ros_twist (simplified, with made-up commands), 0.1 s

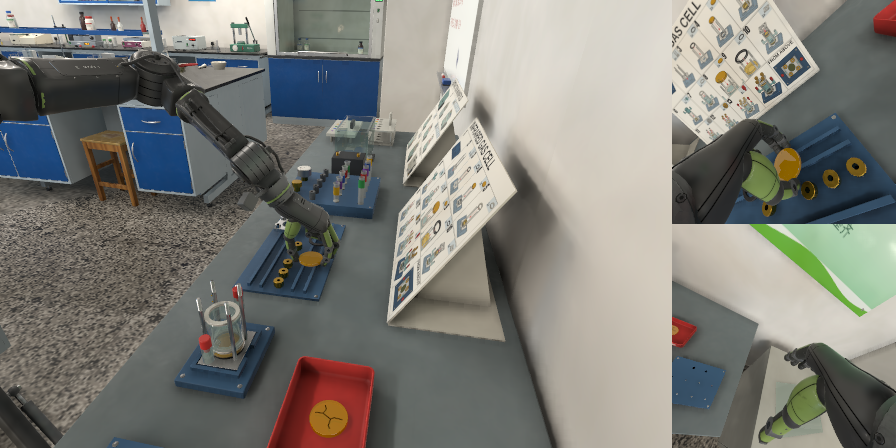R 502 -147 423, 0 0 -100, 100 0 0, 96, tips 15 -12 123, 21 106 124, 4 106 125, -13 107 122, -28 104 102. L 452 526 24, 0 4 -100, -94 -34 -1, 43, tips 15 -17 124, 24 -75 125, 6 -76 126, -10 -40 60, -21 -41 54. Base. Camera 787 -55 467, -38 79 -48, 90 44 1

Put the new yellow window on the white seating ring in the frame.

right_twist: {linear: {x: 0.000, y: 0.000, z: 0.000}, angular: {x: 0.00, y: 0.00, z: 0.00}}
right_gripper: {position: 0.096}
right_thumb: {thumb_x: 0.000, thumb_y: 0.000, thumb_z: 0.000}
right_index: {index_x: 0.000, index_y: 0.000, index_z: 0.000}
right_middle: {middle_x: 0.000, middle_y: 0.000, middle_z: 0.000}
right_ring: {ring_x: 0.000, ring_y: 0.000, ring_z: 0.000}
right_little: {little_x: 0.000, little_y: 0.000, little_z: 0.000}
left_twist: {linear: {x: -0.001, y: -0.009, z: 0.080}, angular: {x: 0.00, y: 0.00, z: 0.00}}
left_gripper: {position: 0.029}
left_thumb: {thumb_x: 0.000, thumb_y: 0.000, thumb_z: 0.000}
left_index: {index_x: 0.000, index_y: 0.000, index_z: 0.000}
left_middle: {middle_x: 0.000, middle_y: 0.000, middle_z: 0.000}
left_ring: {ring_x: 0.000, ring_y: 0.000, ring_z: 0.000}
left_little: {little_x: 0.002, little_y: 0.002, little_z: -0.014}
cmd_vel: {linear: {x: 0.000, y: 0.000}, angular: {z: 0.00}}
